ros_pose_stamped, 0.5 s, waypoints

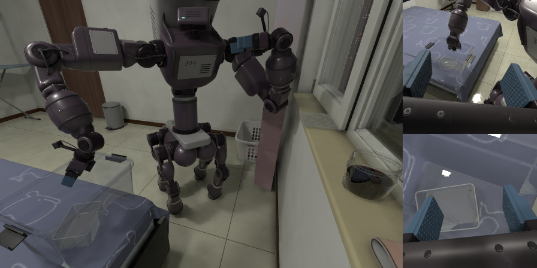R 387 -625 415, -18 -57 -80, -96 29 1, 81. L 499 50 872, -35 -93 -10, -91 36 -18, 94. Camera 1159 -421 882, -81 39 -43, 44 90 -2
right_pose: {position: {x: 0.3871, y: -0.6250, z: 0.4151}, orientation: {x: 0.566, y: -0.762, z: 0.185, w: 0.256}}
right_gripper: {position: 0.0811}
left_pose: {position: {x: 0.4987, y: 0.0504, z: 0.8719}, orientation: {x: 0.366, y: -0.647, z: 0.431, w: 0.512}}
left_gripper: {position: 0.0940}

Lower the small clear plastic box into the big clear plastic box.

right_pose: {position: {x: 0.3875, y: -0.6254, z: 0.4897}, orientation: {x: 0.565, y: -0.763, z: 0.186, w: 0.255}}
right_gripper: {position: 0.0935}
left_pose: {position: {x: 0.4985, y: 0.0505, z: 0.8721}, orientation: {x: 0.366, y: -0.647, z: 0.431, w: 0.511}}
